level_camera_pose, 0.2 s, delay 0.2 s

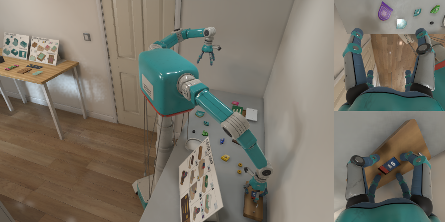R 494 1017 695, 4 100 0, 97 -4 -25, 53, tips 0 -36 123, 38 0 123, 0 31 123, -40 0 123. L 314 619 1582, 0 100 0, 43 0 -90, 126, tips 0 73 123, 73 0 123, 0 -73 123, -73 0 123. Base. Camera 1058, 1 57 82, 100 -2 0
R623754424504600500597496475053t500500500i500500500m500500500r500500500 L579655645500600500543500410126t500500500i500500500m500500500r500500500 B500500500

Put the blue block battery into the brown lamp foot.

R623753424504600500597496475050t500504501i494500500r508500500
